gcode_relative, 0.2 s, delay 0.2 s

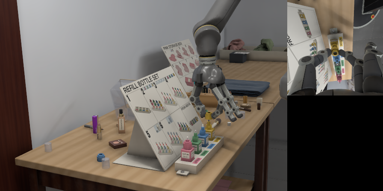R 383 272 130, -4 1 -100, -98 19 4, 20, tips 0 -23 175, 30 103 174, 0 20 177, -30 108 170. Base. Camera -64 1630 543, 45 -86 -24, -89 -46 -3

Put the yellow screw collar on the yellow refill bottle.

G91 G1 X0.0 Y-0.1 Z-7.6 A0.0 B0.0 C0.0 S5.4
